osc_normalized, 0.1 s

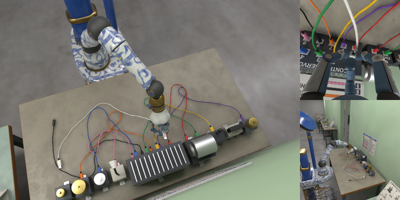R 652 196 104, 55 0 -83, 25 95 16, 15, tips 0 -8 143, 9 17 140, 18 -10 96. Base. Camera 862 32 1086, -37 15 -92, 34 94 2

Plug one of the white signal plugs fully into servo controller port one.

[0.045, -0.001, -0.015, -0.015, -0.001, 0.023, 0.99, 0.000, 0.000, 0.000, 0.000, 0.000, 0.000, 0.000, 0.000, 0.000, 0.000, 0.000, 0.000]
